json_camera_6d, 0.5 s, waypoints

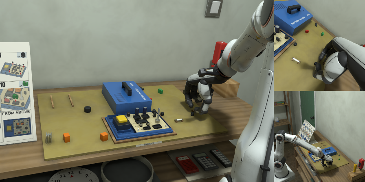R 219 74 1017, -9 91 40, -37 -40 84, 7, tips 24 47 154, 25 87 156, 9 61 105, -14 57 94, -31 55 84. Base. Camera 1310, 9 -91 -41
{"arm": {"position": [0.219, 0.074, 1.017], "rotation": [-0.925, 0.076, -0.373, -0.371, -0.404, 0.837], "gripper": 0.007, "thumb": [0.024, 0.047, 0.154], "index": [0.025, 0.087, 0.156], "middle": [0.009, 0.061, 0.105], "ring": [-0.014, 0.057, 0.094], "little": [-0.031, 0.055, 0.084]}, "base": [0.000, 0.000, 0.000]}

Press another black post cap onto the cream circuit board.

{"arm": {"position": [0.215, 0.091, 1.023], "rotation": [-0.928, 0.073, -0.365, -0.362, -0.412, 0.836], "gripper": 0.006, "thumb": [0.024, 0.048, 0.154], "index": [0.025, 0.087, 0.156], "middle": [0.009, 0.061, 0.105], "ring": [-0.014, 0.058, 0.093], "little": [-0.030, 0.056, 0.084]}, "base": [0.000, 0.000, 0.000]}
